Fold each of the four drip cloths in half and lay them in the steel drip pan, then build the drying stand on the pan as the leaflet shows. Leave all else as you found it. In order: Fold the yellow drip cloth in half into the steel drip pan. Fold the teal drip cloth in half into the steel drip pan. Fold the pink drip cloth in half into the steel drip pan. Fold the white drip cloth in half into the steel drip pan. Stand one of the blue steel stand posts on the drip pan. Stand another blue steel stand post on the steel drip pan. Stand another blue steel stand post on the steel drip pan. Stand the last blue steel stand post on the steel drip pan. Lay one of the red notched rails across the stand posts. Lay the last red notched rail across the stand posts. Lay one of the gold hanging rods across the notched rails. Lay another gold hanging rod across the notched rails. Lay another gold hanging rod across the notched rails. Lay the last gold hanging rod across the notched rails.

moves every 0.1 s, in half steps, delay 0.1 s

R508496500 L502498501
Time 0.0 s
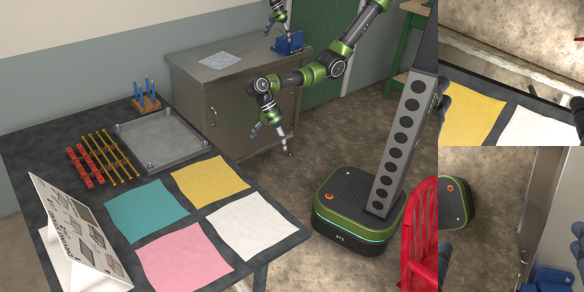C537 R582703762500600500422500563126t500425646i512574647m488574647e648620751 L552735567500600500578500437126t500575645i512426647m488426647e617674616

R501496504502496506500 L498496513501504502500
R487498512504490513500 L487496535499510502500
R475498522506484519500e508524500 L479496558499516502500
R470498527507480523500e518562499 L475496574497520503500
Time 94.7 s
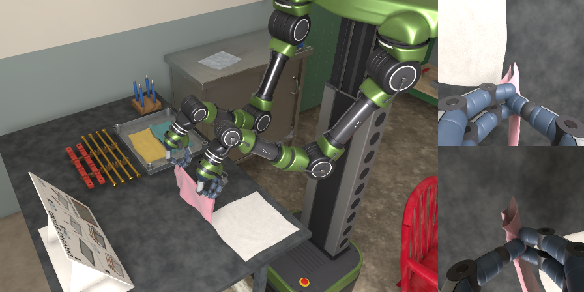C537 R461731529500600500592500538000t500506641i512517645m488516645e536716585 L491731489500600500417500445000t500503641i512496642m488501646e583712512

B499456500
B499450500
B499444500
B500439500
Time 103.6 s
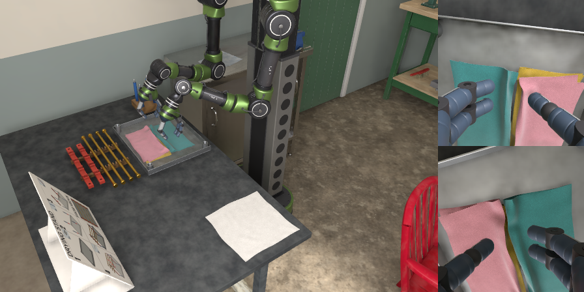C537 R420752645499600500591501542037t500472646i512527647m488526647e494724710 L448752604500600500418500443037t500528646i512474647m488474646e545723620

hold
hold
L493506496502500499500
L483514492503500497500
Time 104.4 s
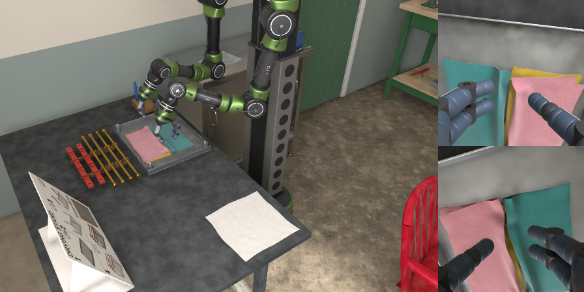C537 R420752645500600500591500542037t500472646i512527647m488527647e494724710 L443757602505600504418507443037t500528646i512473647m488473646e538722618

L457536479507500490500
R502498501 L457536481509500489500
L457536481507500490500
L460534482507500490500
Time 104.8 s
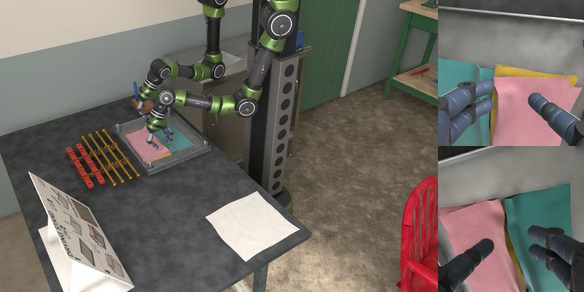C537 R420752645500600500591500542037t500472646i512527647m488527647e494724710 L435763598512599509419515444037t500528646i512473647m488473646e528719616

L464530483505500490500
L469524488504500493500
L481524491503500497500
L491522496502500499500
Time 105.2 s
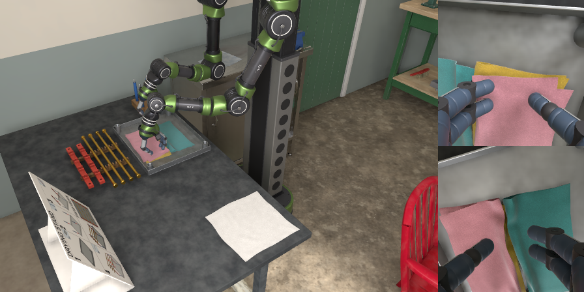C537 R420752645500600500591500542037t500472646i512527647m488527647e494724710 L430768596517598512420520444037t500528646i512473647m488473646e520716614

L499522498
L502516499
L502512499
hold
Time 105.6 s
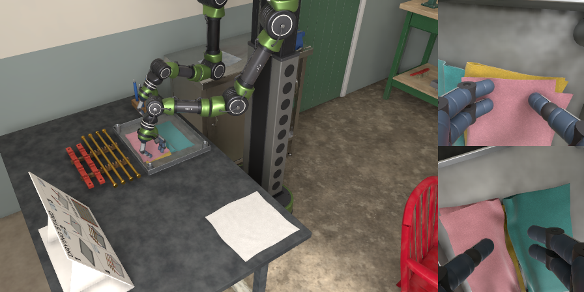C537 R420752645500600500591500542037t500472646i512527647m488527647e494724710 L429771596517598512420521444037t500528645i512473647m488473646e520715614

L496504501
L492502502
L486502502
L484500501
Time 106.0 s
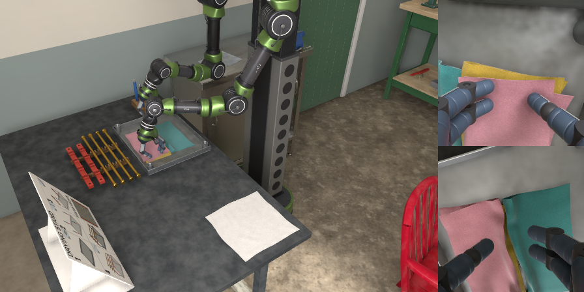C537 R420752645500600500591500542037t500472646i512527647m488527647e494724710 L428772596517598512420520444035t500526645i512473647m488473646e518715614

L479500500
L482500501t500502501
L485500500t500503501
hold
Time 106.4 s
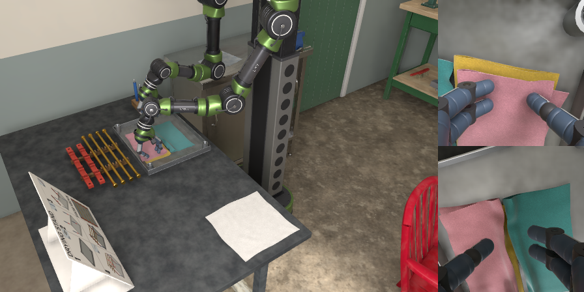C537 R420752645500600500591500542037t500472646i512527647m488527647e494724710 L425772596517598512420521444035t500526645i512473647m488473646e515713613

Lt500504501
hold
hold
R507500496500498500500 L502490501t500505501
R514502490500496500500 L502478501
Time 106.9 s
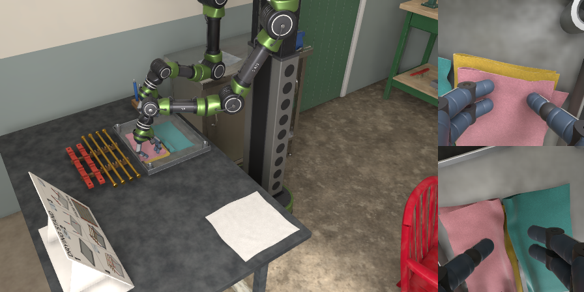C537 R420752645500600500591500542037t500472646i512527647m488527647e494724710 L425771596517598512420520444036t500526645i512473647m488473646e515713613

R520504484 L506460500t500505501
R526504480500494500500 L512450499t500501500
R531504477500494500500 L527454494499500502500t500498499
R533506476500494500500 L543470492497500503500t500497499
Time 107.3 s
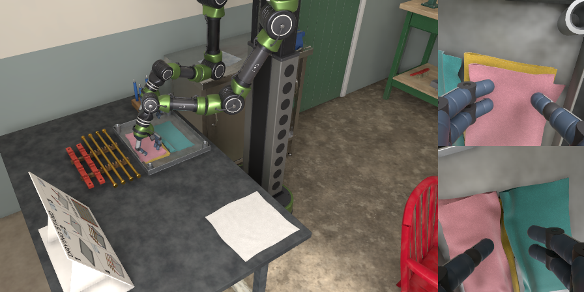C537 R423753642500600500590500544037t500472646i512527647m488527647e495724711 L426765596516598512419520444039t500530646i512473647m488473646e516714613

R536506473500494500500 L559482487495500506500
R535508471500492500500 L570488484495500506500
R537506471500492500500 L580486483494498508500
R537508471500492500500 L588486481494498508500
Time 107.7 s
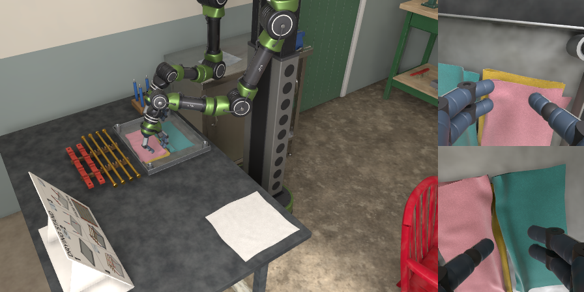C537 R429754637500600500588500548037t500472646i512527647m488527647e495724711 L436762593513599509419516443037t500528645i512473647m488473646e527719615

R537506471499492498500 L593486482493498510500
R537508471499492498500 L596486479493500510500
R537506471499492498500 L596486481493500510500
R535506471500494500500 L594486479492500509500
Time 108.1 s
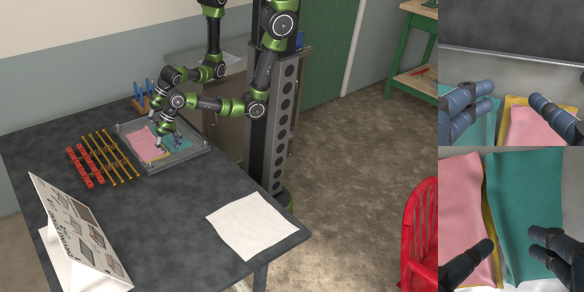C537 R435756633500600500586500552037t500472646i512527647m488527647e495724711 L451760590506600505419508443037t500528645i512473647m488473646e544723617

R532506474500494500500 L589486483494498508500
R529506477500494500500 L582488483494498508500
R526506480500494500500 L573488485494498508500
R522504483 L561492489495500506500
